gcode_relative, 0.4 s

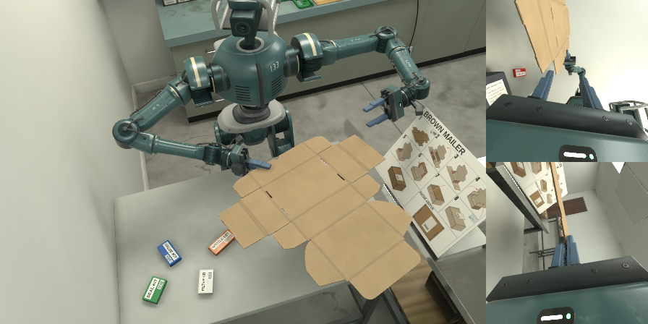R 432 -65 301, 61 79 6, -7 -2 100, 3. L 384 311 373, 19 -97 -16, -29 -22 93, 50. Base. Camera 1217 -277 1284, -64 11 -76, 25 96 -8

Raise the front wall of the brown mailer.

T1 G91 G1 X-10.9 Y-10.0 Z13.6 A0.8 B-2.0 C5.4 S0.0
T2 G91 G1 X0.5 Y5.7 Z-21.4 A-8.3 B4.9 C10.0 S50.5
